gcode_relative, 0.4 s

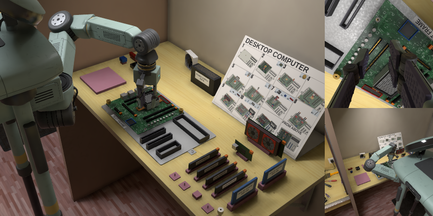R 549 -46 959, 0 1 -100, -61 79 1, 31. Base. Camera -71 -976 1761, 48 65 -60, 80 -59 0

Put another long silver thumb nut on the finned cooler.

G91 G1 X-19.4 Y-110.8 Z1.7 A-0.1 B0.0 C16.7 S30.6
